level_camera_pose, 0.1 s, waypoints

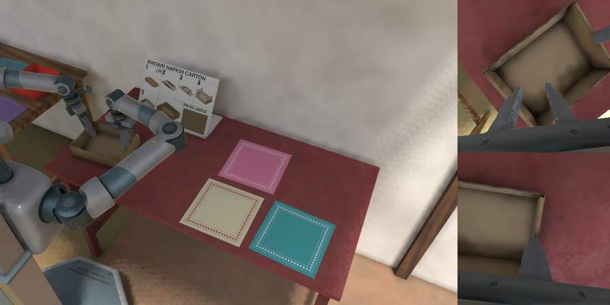R -448 1279 1334, 0 100 0, 93 0 -36, 0. L -628 1264 1405, 22 98 -4, 62 -17 -76, 49. Base. Camera 2158, 1 70 71, 100 -2 0
R388820583500600500593500464000 L343816601522598496562483424049 B500500500

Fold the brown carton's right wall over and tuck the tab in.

R388821583499600500593501464000 L347817600529596493548480415051
